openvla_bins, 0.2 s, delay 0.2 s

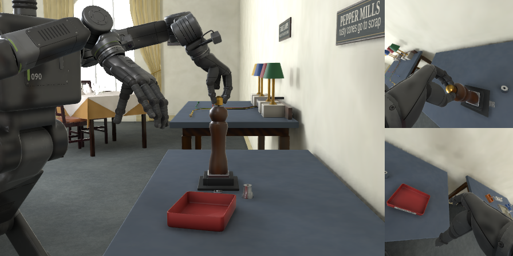R -110 -17 899, 1 99 14, 89 6 -46, 96, tips 15 -12 123, 21 106 124, 4 106 125, -13 107 122, -28 104 102. L 77 -86 1254, 1 99 13, -78 9 -62, 16, tips 14 -31 124, 24 -62 126, 6 -62 125, -10 -42 56, -22 -42 51. Base. Camera 355, -1 -99 -14

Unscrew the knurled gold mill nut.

128 128 127 128 128 128 255 128 128 128 128 128 128 128 128 128 128 128 128 128 128 128 128 127 127 129 106 124 9 124 143 133 129 121 131 128 121 132 128 129 128 128 128 128 128 128 128
